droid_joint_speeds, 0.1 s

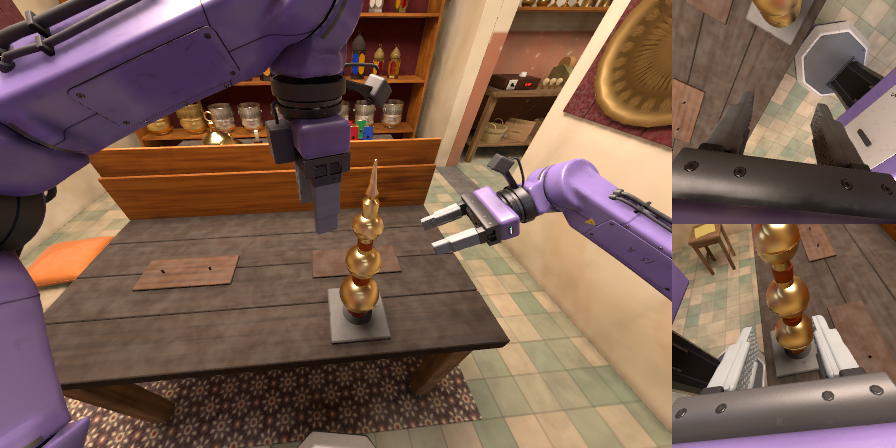R joints 100 70 96 105 -6 -85 144, 458 -163 321, -7 86 -50, 100 8 0, 57. L joints 138 23 89 87 8 -139 -119, 378 48 436, 0 0 -100, -89 -45 0, 60. Torso joints 622. Base. Head 4 41. Camera 134 5 622, 75 5 -66, 7 -100 0

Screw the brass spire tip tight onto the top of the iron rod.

done
